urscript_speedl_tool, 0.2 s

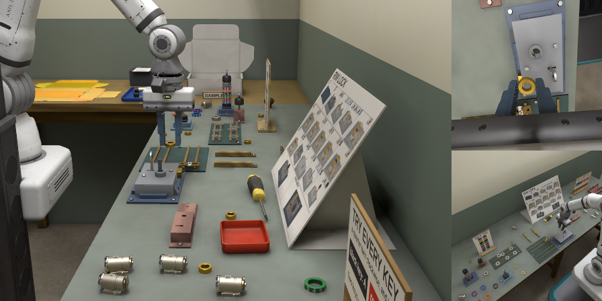R -128 340 1197, 0 100 1, -100 0 7, 25. Base. Camera 452, 0 29 96, 100 0 0

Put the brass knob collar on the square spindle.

speedl(in_tool([0.125, 0.068, 0.022, 0.04, 0.02, 0.08]), a=5)
rq_move(255)
set_base([0.000, 0.000, 0.00])
